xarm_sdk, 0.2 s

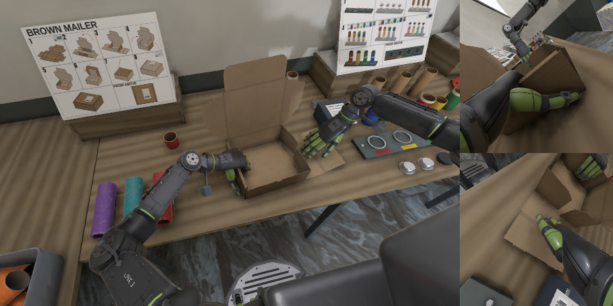R 494 -293 23, 4 -32 -95, -9 94 -32, 30, tips 55 104 74, 27 144 96, 3 155 100, -18 144 98, -40 123 85. L 468 51 12, 6 -45 -89, -6 89 -45, 6, tips 93 -10 97, 20 -32 102, 7 -29 98, -10 -32 101, -18 -31 89. Base. Camera 82 173 686, 58 -10 -81, -21 -98 -3
right.set_servo_cartesian([494.3, -293.4, 23.2, -161.3, 0.6, -174.2])
right.set_gripper_position(268)
right.move_thumb(55.3, 103.9, 74.3)
right.move_index(26.7, 143.7, 96.5)
right.move_middle(3.4, 154.6, 99.8)
right.move_ring(-17.6, 144.4, 97.6)
right.move_little(-40.1, 122.7, 84.6)
left.set_servo_cartesian([468.0, 50.7, 12.3, -153.0, 1.4, -175.5])
left.set_gripper_position(55)
left.move_thumb(92.8, -9.6, 97.4)
left.move_index(19.6, -32.2, 101.8)
left.move_middle(6.6, -29.4, 97.6)
left.move_ring(-9.7, -31.6, 100.7)
left.move_little(-17.8, -31.2, 89.2)
base.move(0.0, 0.0, 0.0)

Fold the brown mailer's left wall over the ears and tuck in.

right.set_servo_cartesian([492.6, -295.6, 13.0, -157.5, -0.5, -174.1])
right.set_gripper_position(136)
right.move_thumb(55.6, 103.9, 75.0)
right.move_index(26.8, 142.9, 97.2)
right.move_middle(2.3, 144.7, 110.7)
right.move_ring(-17.6, 144.5, 97.5)
right.move_little(-40.1, 123.1, 84.2)
left.set_servo_cartesian([465.5, 51.4, -3.4, -152.3, 0.1, -174.4])
left.set_gripper_position(0)
left.move_thumb(92.0, -18.5, 98.3)
left.move_index(19.6, -32.1, 101.7)
left.move_middle(7.1, -25.6, 93.5)
left.move_ring(-9.7, -31.5, 100.6)
left.move_little(-16.6, -27.3, 83.8)
base.move(0.0, -0.1, 0.0)
